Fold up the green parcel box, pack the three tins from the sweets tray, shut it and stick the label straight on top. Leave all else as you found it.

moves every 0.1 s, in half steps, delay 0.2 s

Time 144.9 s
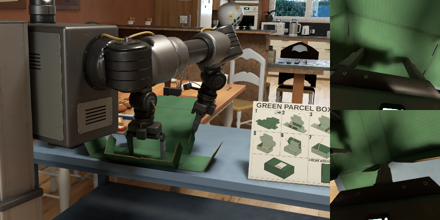C513 R528608641472594520534491594000e543523567 L486629627506598520595500469110e438527638

R479526431486496503500
R480538433491498504500
R484544442 L498518501500500500460
R491538465 L495490498498500501460e498484501
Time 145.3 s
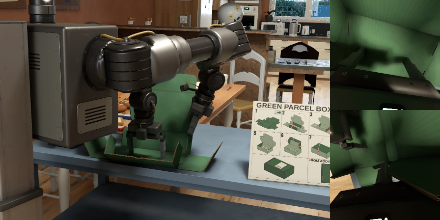C513 R524609629470595512531498595000e549522562 L486629627507598520595500469110e438527638

R497528486 L491454493496500501460e491454504
L483412483494500502460e480424508
L469390465491500504460e471414509
L452392448489500504460
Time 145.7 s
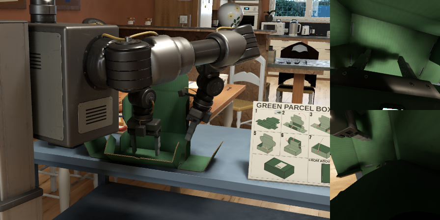C513 R522612624469594511531499595000e553523558 L485621625506598519595500469065e437520639

L437410439487500505460
L413444427483500507463
L398474422481500507500
L390498423481500507500e464494523
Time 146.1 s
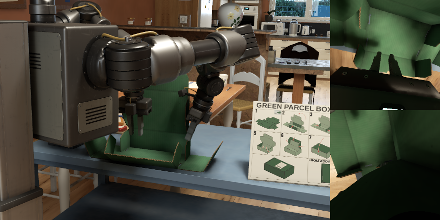C513 R522612624469594511531499595000e552523558 L473603614504599511595499469008e429507641

L396512433485500506500e472508522
L420538460489500504500e479530523
L446558489
L474550506
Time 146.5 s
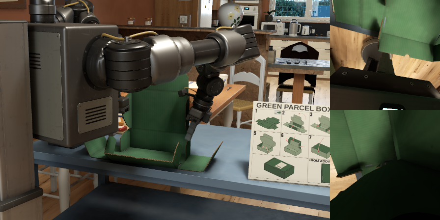C513 R522612624469594512531499595000e552523558 L454605601501600502595499469000e424508646

hold
L501504502498500501500
hold
hold
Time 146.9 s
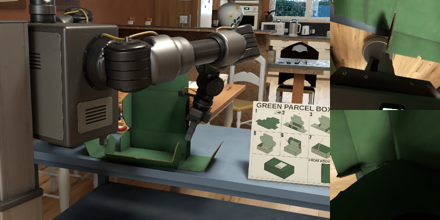C513 R522612624469594511531499595000e553523558 L451611602501600500595500469000e423514648

hold
L512500530
L519496555
L521492565
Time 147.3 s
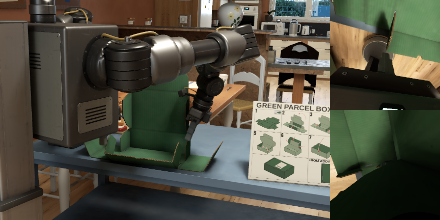C513 R522612624469594511531499595000e553523558 L451611603500600500595500469000e422514648

L517490554
L514494546
L514496542
L514500542
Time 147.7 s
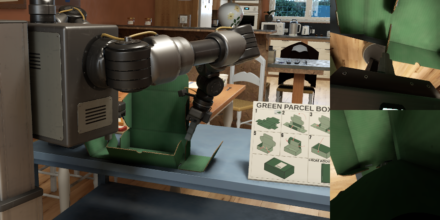C513 R522612624469594511531499595000e553523558 L454609613500600500595500469000e416512651

L513504540
L513508538
L513512538
L512514536
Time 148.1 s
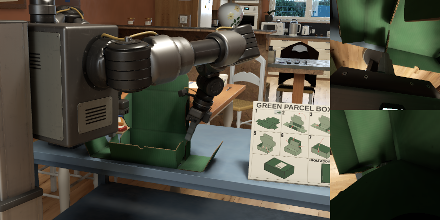C513 R522612624469594511531499595000e552523558 L456609620500600500595500469000e413513653

L512518536
L513520534e499510503
R501520497496498500526 L512522532e501510502
R499520492492496501500 L509518522e504504499
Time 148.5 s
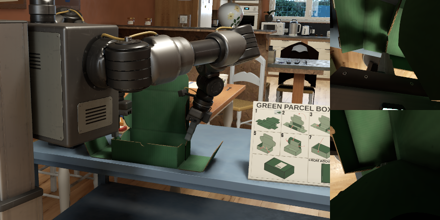C513 R522612624469594512531499595000e553523558 L459611626500600500595500469000e411514654

R497520488484496502538 Le504508499
R497520486480494504500 L504516509
R500518494483494505531
R499518492486496503500
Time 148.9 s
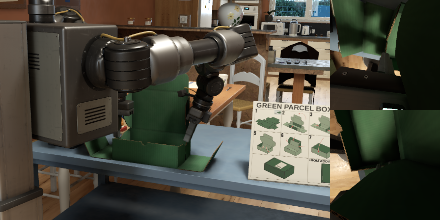C513 R521611622467594505529505596034e550523561 L459611628500600500595499469000e411514654

R499520487492500501514
R498520484
R499520486494500500510
R497520482
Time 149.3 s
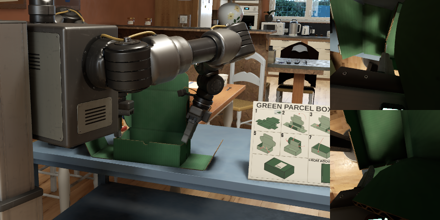C513 R521611620466594502527508596063e550522561 L460611629501600500595499469000e411514654

R498520484
R496518478
R494518474
R495524481497502499500
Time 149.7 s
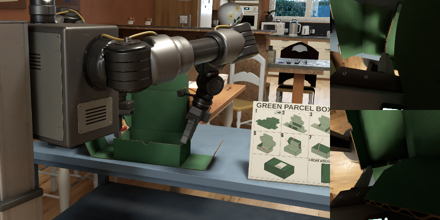C513 R520611618466594502527508596073e552522559 L460611629501600499595499469000e411514654

R496528489501504497500
R495530493506504498500
R495532493504504499500 L503510501502500499500
R497532493 L514482497510498494500
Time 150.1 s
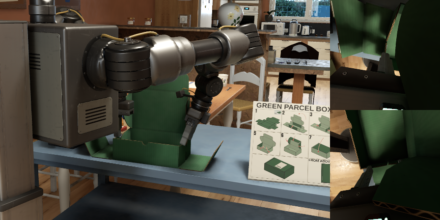C513 R520611617468594508530502595073e556523555 L459611629501600500595499469000e411514654

R497530493496500500500 L529452491521496483500
L555438491540494469500
R497530493 L576444496552492458500
L593456507556492452500e591460436
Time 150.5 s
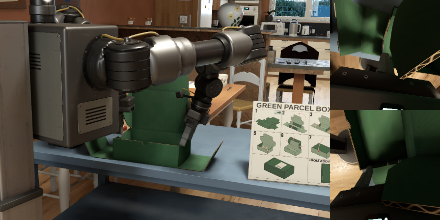C513 R520612616468594509530501595072e557523553 L464604628510599513595494471000e414508651

L603460522556492452500e606456415
L612468555548490458500e587474427
L616474583540490465500e561502453
L598486597527492476500e519528495
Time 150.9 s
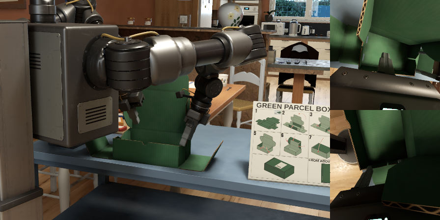C513 R520612616468594509530501595072e556523554 L482596631536581546592476470000e431501638

L567496590516496487500e498536516
L537508572e484534526
L523514558503498497500
L515522550
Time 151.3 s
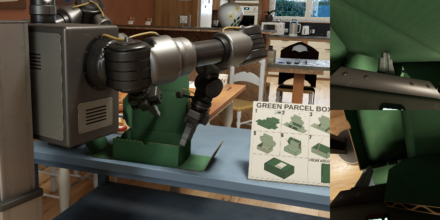C513 R520612616468594509530501595072e557523554 L497595647542570557591470470000e433506638

L514526546
L509522533
hold
L501508508
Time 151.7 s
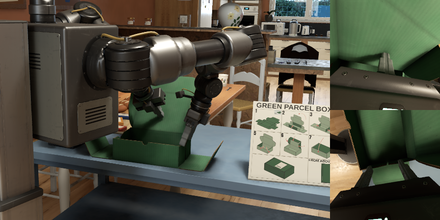C513 R520612616468594509530501595072e556523554 L499598654543569558590469471000e430511641

hold
hold
L469504460
L439502415499500503500e528480472
L416500385495502504500e541456452
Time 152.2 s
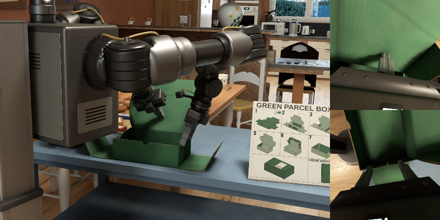C513 R520612616468594509530501595072e556523554 L499598654543569558590468471000e431511641

L406500393491502510500e539442446
L389504419478506521500e487444490
L370510448466508533500e425458544
L359514476455510539500e366484591
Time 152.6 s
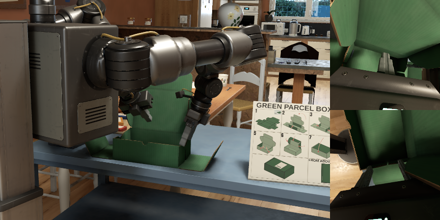C513 R520612616468594509530501595072e556523554 L483598634542572555591470470000e436502634

L363520500451510541500
L378526528453510538500
L395528554455508533500
L403530570460506529500
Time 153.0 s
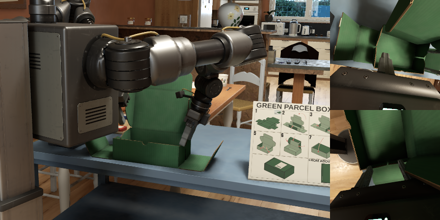C513 R520612616468594509530501595072e557523554 L458600630525592531594484470000e409501651

L404530574466504524500
L399530572476504516500e378528522
L403526564487502510500e387516512
L433516543
